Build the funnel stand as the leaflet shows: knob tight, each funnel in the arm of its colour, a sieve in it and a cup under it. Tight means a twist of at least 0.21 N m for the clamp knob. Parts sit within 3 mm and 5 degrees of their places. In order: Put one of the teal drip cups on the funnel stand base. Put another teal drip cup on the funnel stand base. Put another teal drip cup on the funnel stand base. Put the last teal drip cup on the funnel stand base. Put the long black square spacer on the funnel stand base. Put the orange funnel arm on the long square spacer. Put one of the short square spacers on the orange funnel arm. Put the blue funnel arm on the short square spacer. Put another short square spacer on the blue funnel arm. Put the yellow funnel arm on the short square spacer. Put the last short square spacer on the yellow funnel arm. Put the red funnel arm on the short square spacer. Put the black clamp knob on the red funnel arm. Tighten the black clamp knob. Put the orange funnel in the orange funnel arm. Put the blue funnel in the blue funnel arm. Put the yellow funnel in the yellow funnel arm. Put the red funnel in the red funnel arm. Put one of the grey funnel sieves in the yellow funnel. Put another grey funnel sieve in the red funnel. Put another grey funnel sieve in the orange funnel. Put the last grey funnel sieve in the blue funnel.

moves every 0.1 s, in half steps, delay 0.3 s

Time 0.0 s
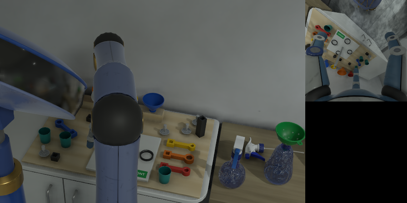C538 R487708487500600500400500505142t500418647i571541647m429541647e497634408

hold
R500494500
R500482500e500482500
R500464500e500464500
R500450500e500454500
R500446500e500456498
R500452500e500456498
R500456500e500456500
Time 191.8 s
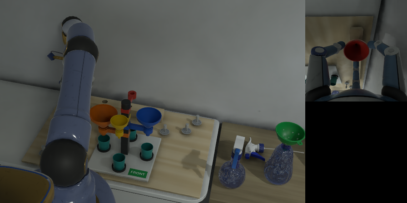C538 R447757600500600500568500574063t500461646i535520647m466520646e465673524

R544456448
R565454428e560408448
R577444421
R583432419
R583424423
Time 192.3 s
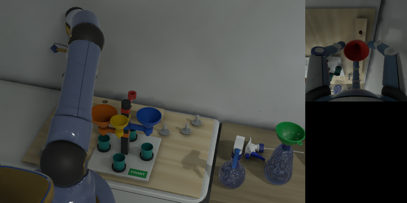C538 R455744590500600501568499574063t500461646i535520647m466520646e473655515

R585418429
R585414433496500500500
R585412435
R584412439
R582418441
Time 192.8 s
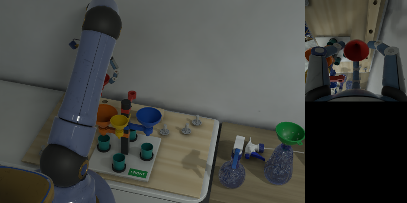C538 R476725571500600501568499574063t500461646i535520647m466520646e484633494

R580428443
R568448451
R553472464
R533492477
R516498491
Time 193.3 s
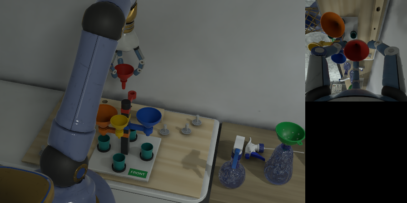C538 R496706555500600501568499574063t500461646i535520647m466520646e486623477

hold
hold
hold
R498512500
R496526498e510504502
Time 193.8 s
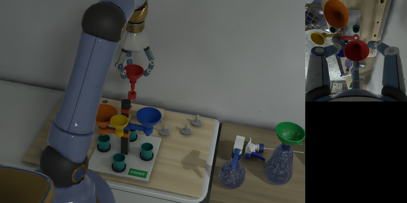C538 R500705553500600500567500574063t500461646i535520647m466520646e486623475

R496540498
R498544498
R498540500
R500528500i487492496m514494497
R500516500
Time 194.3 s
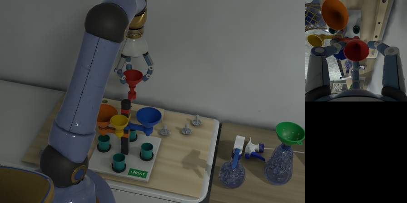C538 R500712552500600500568500574063t500461646i535520647m466520646e488624476

hold
R500500500
hold
Rt500507499i489494498m510495498
R500500500t500502499i496498499m503498499
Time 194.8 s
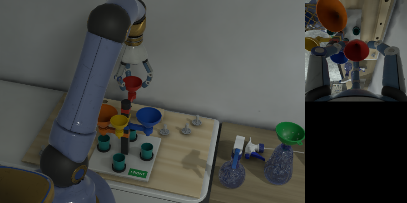C538 R500716552500600500568500574063t500461646i535520646m466520646e489624477

R500502500t500499500i501500500m499500500
R500500500t500499500i501501500m499501500
Rt500498500i501501500m499501500
R500498500t500498500i502501500m498501500
R500496500t500495500i504502500m496502500
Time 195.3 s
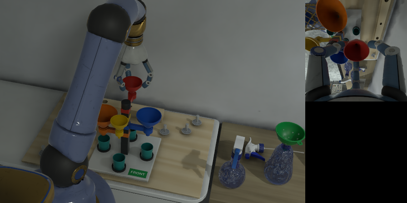C538 R500716552500600500568500574066t500460646i537521647m465521646e489624477

R500490500i503502500
R500484500
R502474500
R502468500
R500476500
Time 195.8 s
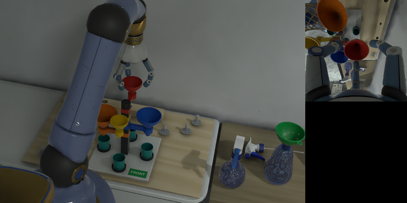C538 R499714552500600500568500574075t500455646i540523647m461523646e488624477

hold
hold
R500500498
R498496498t500503500i498499500m502498500
R490484496t500508500i493496500m507496500
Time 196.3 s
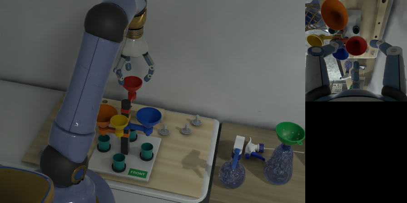C538 R500710553500600500568500574075t500455646i540523647m461523646e487623476

R478476493t500512500i490494500m510494500
R449486482t500512500i490494500m510494500
R419504473t500512500i489494500m510494500
R399530466t500512500i489494500m510494500
R391548464t500511500i489494500m510494500
